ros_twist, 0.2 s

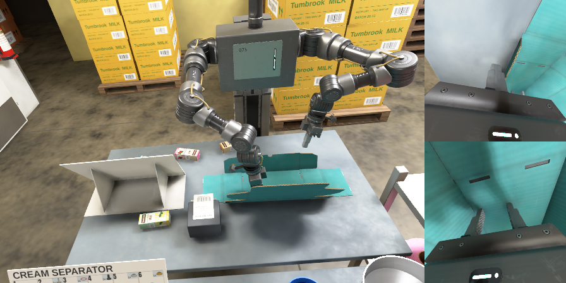R 551 -36 797, 0 21 -98, -100 0 0, 49. L 370 189 873, 11 -23 -97, 99 0 11, 0. Base. Camera 1298 -145 1685, -77 -7 -63, -1 100 -9

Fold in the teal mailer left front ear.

right_twist: {linear: {x: 0.000, y: 0.000, z: 0.000}, angular: {x: 0.00, y: 0.00, z: 0.00}}
right_gripper: {position: 0.050}
left_twist: {linear: {x: -0.017, y: 0.075, z: -0.117}, angular: {x: -0.09, y: -0.26, z: -0.02}}
left_gripper: {position: 0.000}
cmd_vel: {linear: {x: 0.000, y: 0.000}, angular: {z: 0.00}}
